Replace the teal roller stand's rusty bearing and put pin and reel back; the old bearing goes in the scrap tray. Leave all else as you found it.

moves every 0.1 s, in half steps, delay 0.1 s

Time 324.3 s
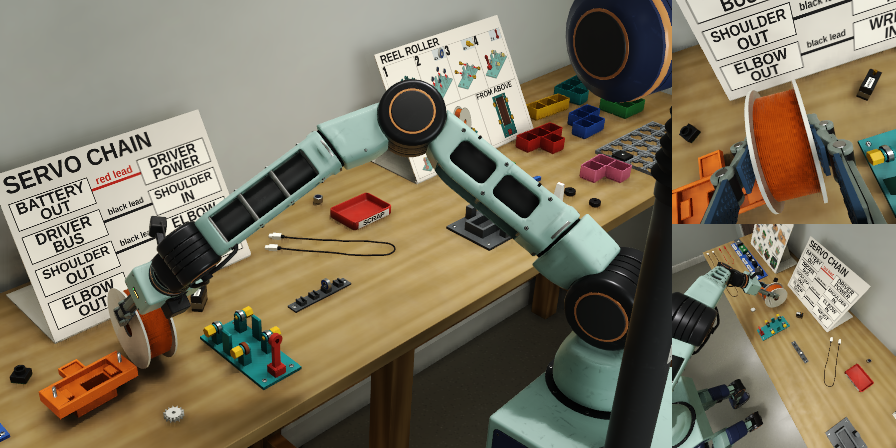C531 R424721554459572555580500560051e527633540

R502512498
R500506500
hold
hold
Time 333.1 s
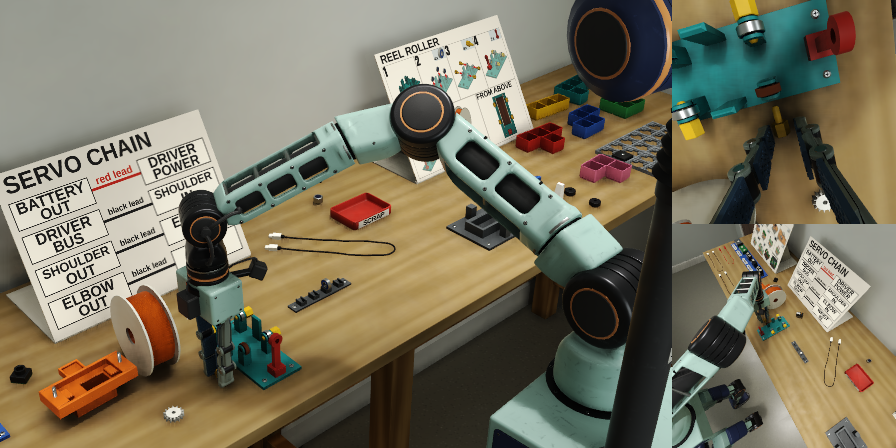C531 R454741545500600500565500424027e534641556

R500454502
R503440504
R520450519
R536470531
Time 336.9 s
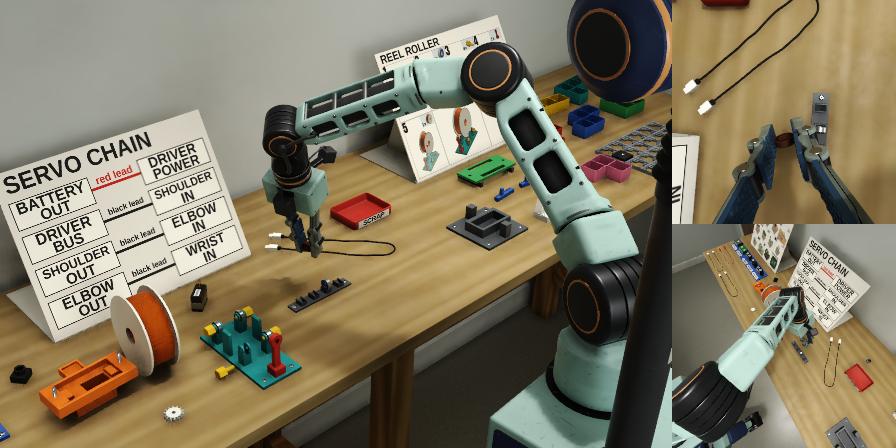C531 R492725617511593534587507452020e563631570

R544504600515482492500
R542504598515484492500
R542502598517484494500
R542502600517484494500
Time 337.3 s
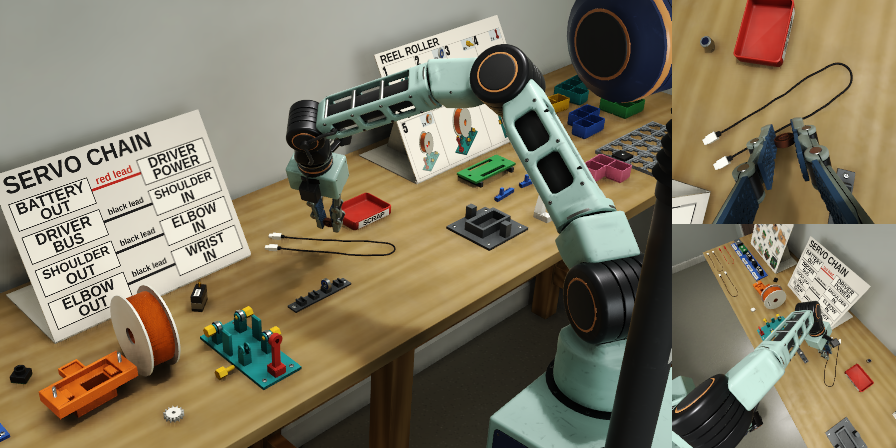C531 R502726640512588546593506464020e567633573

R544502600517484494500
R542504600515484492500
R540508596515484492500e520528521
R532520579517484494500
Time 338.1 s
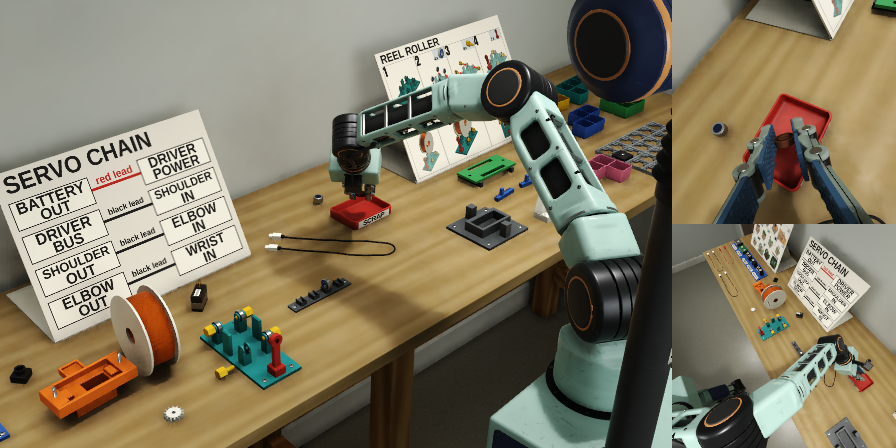C531 R517733673508573568599501487020e572641579

hold
hold
hold
R501506504
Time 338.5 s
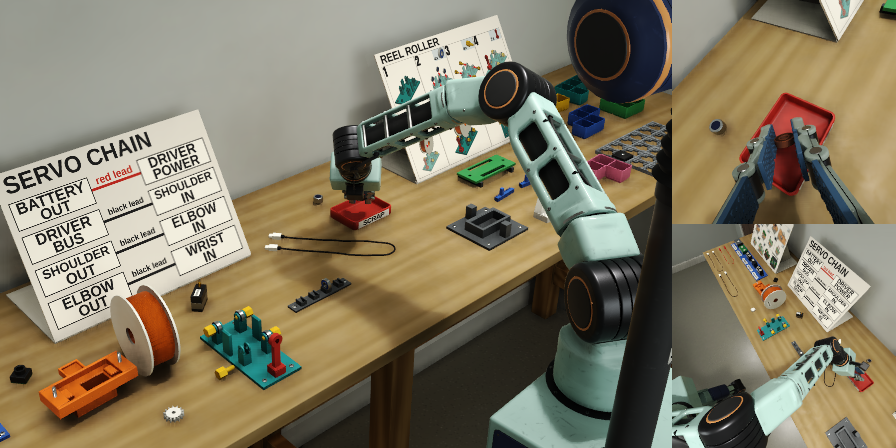C531 R516734673508572569599500489020e572642579

R503512510500498500500
R503522510
R501528504
R500526500
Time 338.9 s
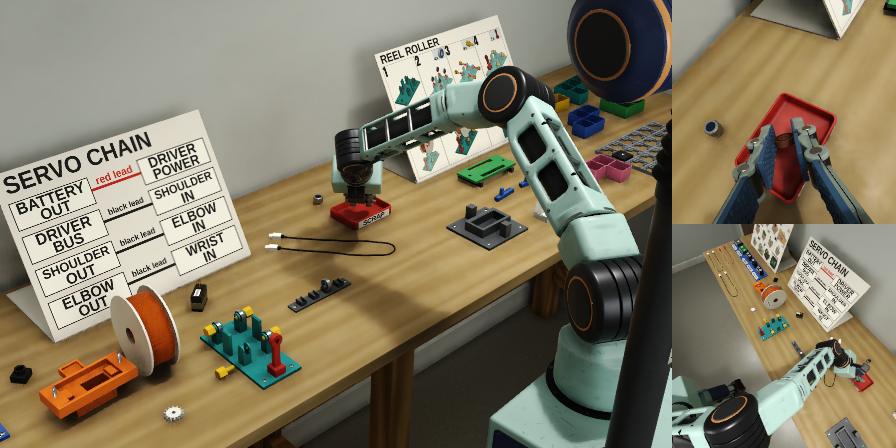C531 R517738675507572569599500490020e571645580

R500520500
hold
R500504500
hold
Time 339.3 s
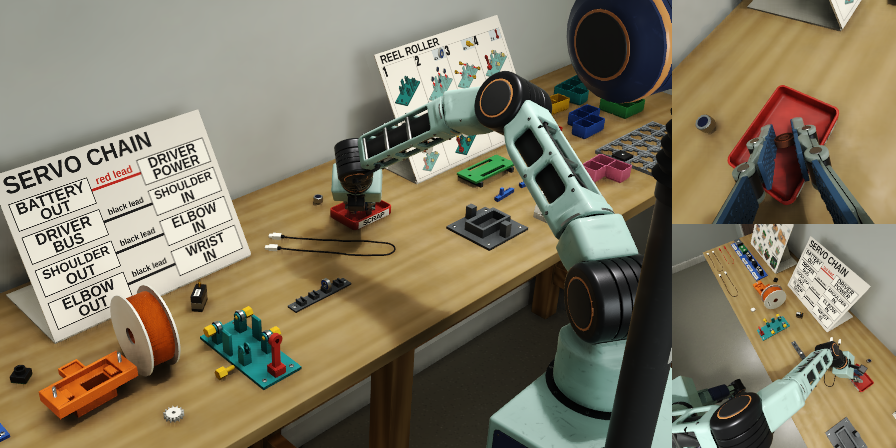C531 R517741675507572569599500490020e571646580

hold
R500500500500500500510
R500500500500500500509
hold
hold
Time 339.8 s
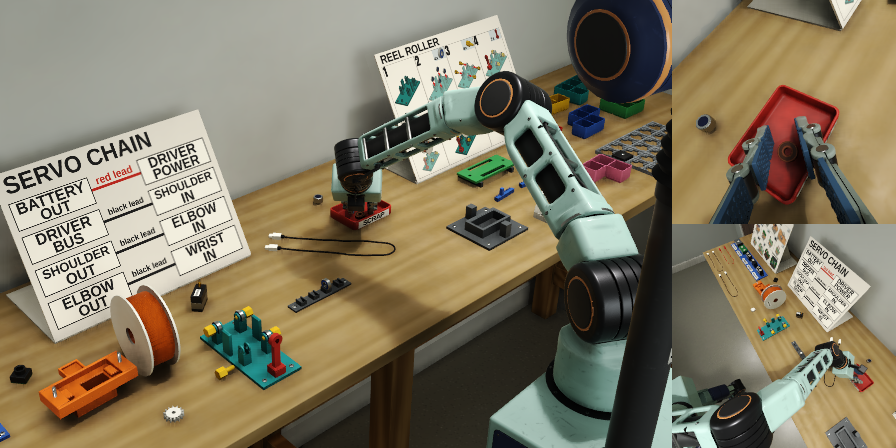C531 R517741675507572569599500490029e571646580

hold
hold
R500490500
R500476500
R500454500
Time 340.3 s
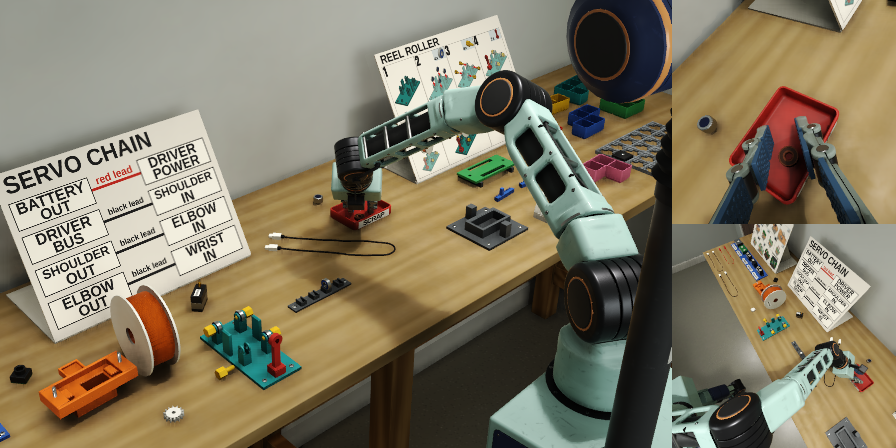C531 R517737674507572569599500490029e571645580

R499440496500502500500
R495442479494506503500
R489458458487512506500
R484476435483518508500
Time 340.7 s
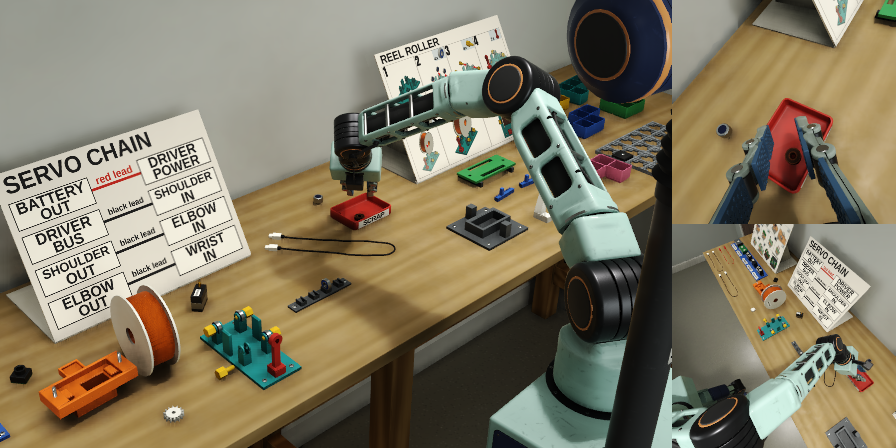C531 R515726668509576564599503483029e573637577

R480492419479522509500
R477498412476524511500
R479500415476524511500
R477502412476524511500e498494498
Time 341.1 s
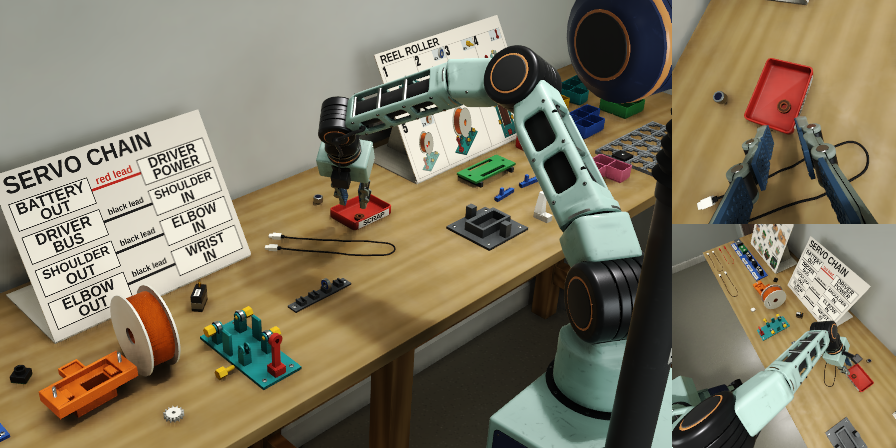C531 R511726651511586551594507468029e572633574

R477500412476524511500
R477500412476524511500
R477500410474524511500
R477500410474524511500
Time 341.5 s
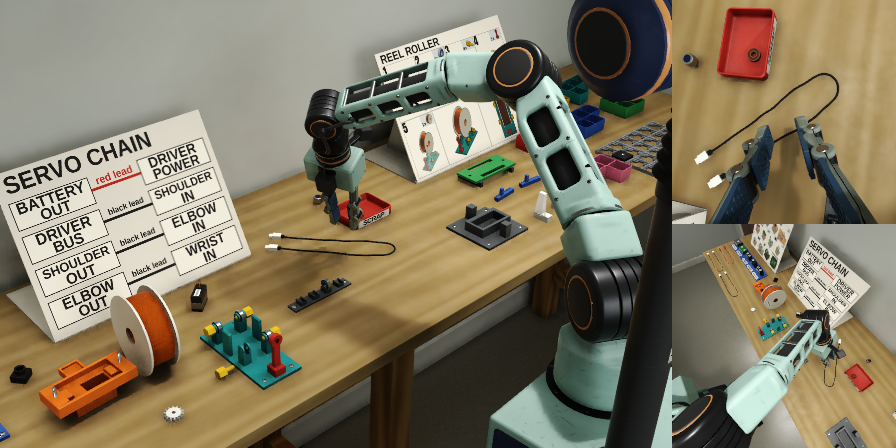C531 R505725630510595531585508449029e572631573

R479500415476524511500
R477502412476524511500
R479508415476524511503
R481520429474524511500
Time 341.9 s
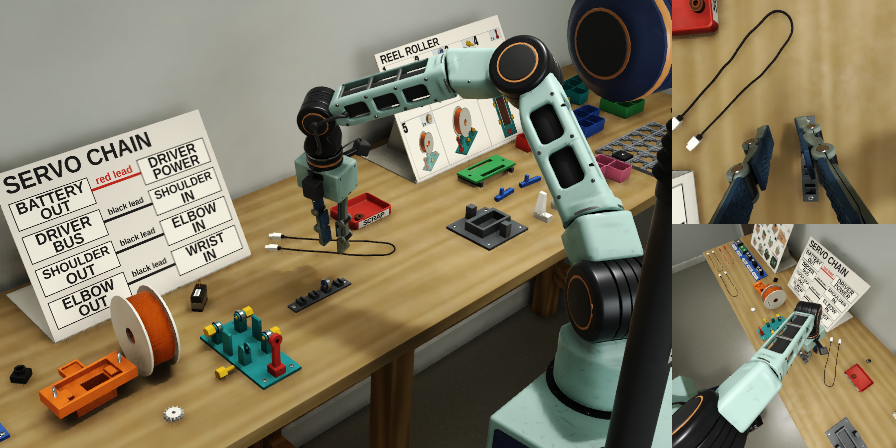C531 R500727611505599513574505433031e573629572

R486530448476524511505e512526520
R493532473483518508500
R499526490487510504500
R498514498494506503500
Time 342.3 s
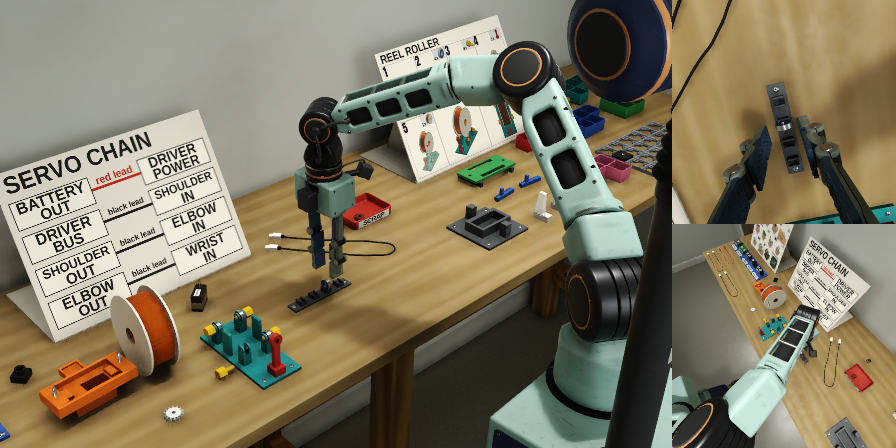C531 R499733606500600500566500425034e575634575

R500504500498502502500
hold
R500500500
hold
R500508502
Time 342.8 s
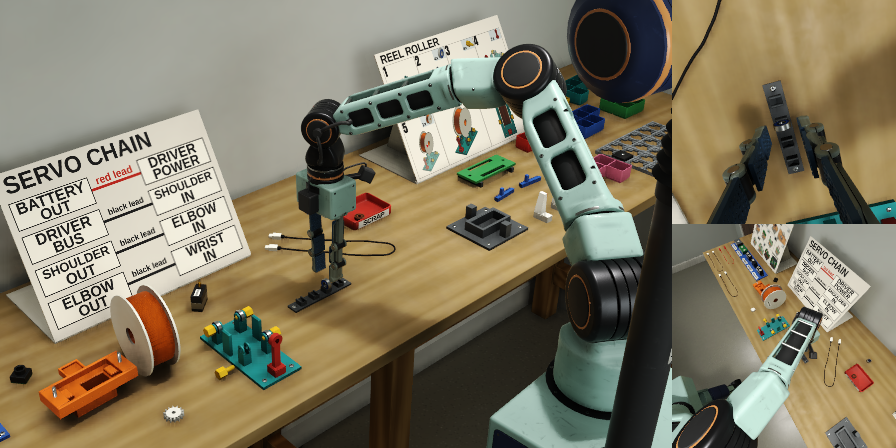C531 R499733606500600500566500425034e575634576

R499516504
R499524504500502500500
R502528502
R502526500
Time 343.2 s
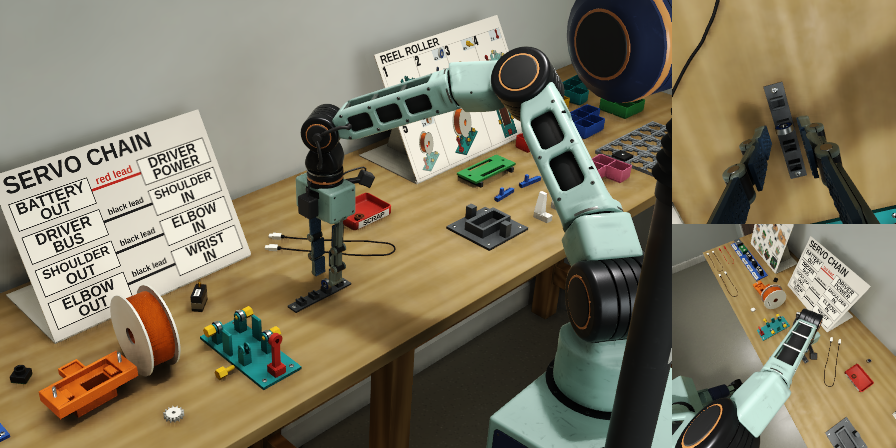C531 R499737606500600500565500424034e574637577

R500520500
hold
R500502500
R502500500500500500477
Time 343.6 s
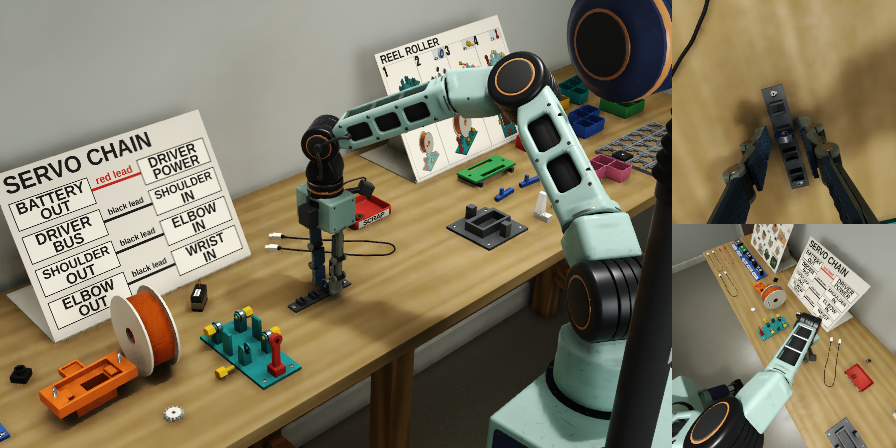C531 R499740606500600500565500424034e574638577

hold
hold
hold
hold
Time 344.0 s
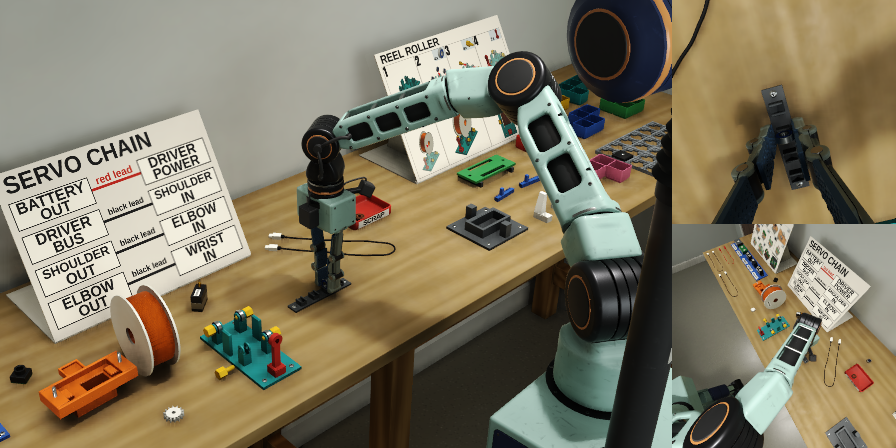C531 R499740607500600500565500424021e574638577

hold
hold
hold
R498490500
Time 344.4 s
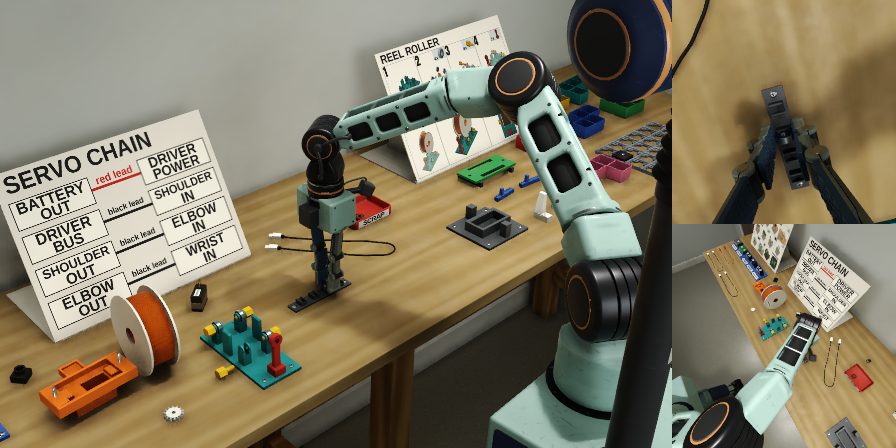C531 R499740607500600500565500424020e574638577

R498476500
R498456500
R495442491
R478450465
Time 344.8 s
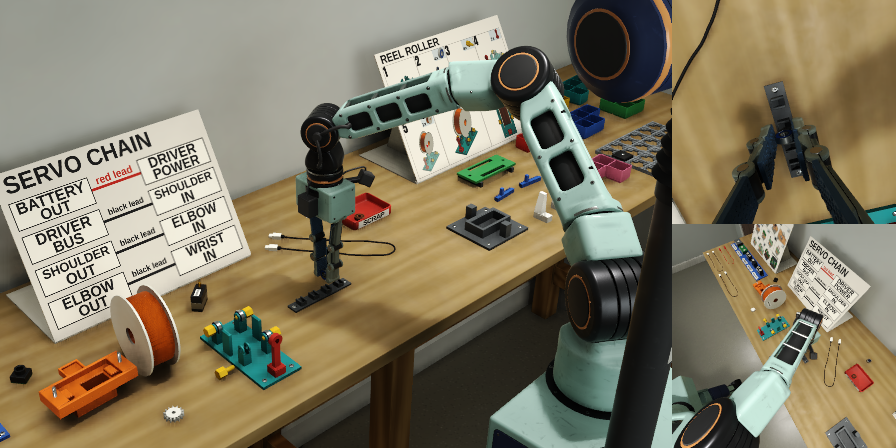C531 R498731606500600500565500424020e575633575

R460466436
R448482421
R446490417e462490481
R446494417e462494481
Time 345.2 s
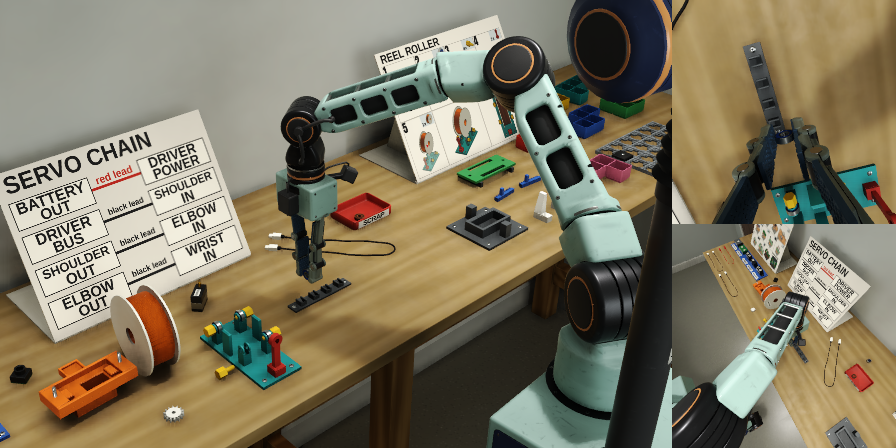C531 R488726589500600500565500424020e568629570

R448494419e458494479
R448494417e457496476
R446494415e455496474
R444494416e451500474
